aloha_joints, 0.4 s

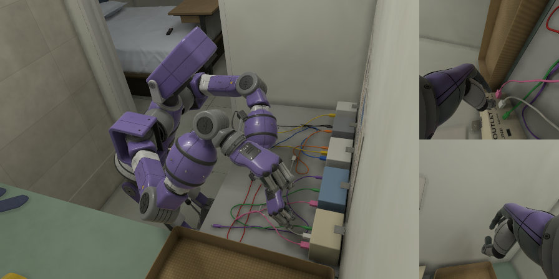R joints 114 51 -35 96 38 -97 45, 607 -368 447, 46 -6 -89, 78 -45 43, 10, tips 17 29 107, 18 65 108, 7 43 74, -10 41 66. L joints 132 -5 -125 78 39 -21 35, 595 -206 109, 66 -3 -75, -3 100 -6, 9, tips 15 -30 124, 15 -64 125, 6 -44 74, -10 -41 66. Torso joints 399. Base. Camera 724 -865 1015, -39 68 -62, 91 38 -15
[2.306, -0.095, -2.175, 1.370, 0.683, -0.365, 0.610, 0.10, 0.015, -0.030, 0.124, 0.015, -0.064, 0.125, 0.006, -0.044, 0.074, -0.010, -0.041, 0.066, 1.987, 0.897, -0.609, 1.671, 0.662, -1.685, 0.787, 0.11, 0.017, 0.029, 0.107, 0.018, 0.065, 0.108, 0.007, 0.043, 0.074, -0.010, 0.041, 0.066, 0.399, 0.000, 0.000, 0.000]

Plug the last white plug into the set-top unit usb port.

[2.255, 0.068, -2.049, 1.724, 0.512, -0.850, 0.793, 0.10, 0.015, -0.030, 0.124, 0.015, -0.064, 0.125, 0.006, -0.044, 0.073, -0.010, -0.041, 0.065, 1.988, 0.897, -0.608, 1.670, 0.662, -1.685, 0.787, 0.11, 0.017, 0.028, 0.106, 0.017, 0.065, 0.108, 0.007, 0.043, 0.075, -0.010, 0.041, 0.065, 0.399, 0.000, 0.000, 0.000]
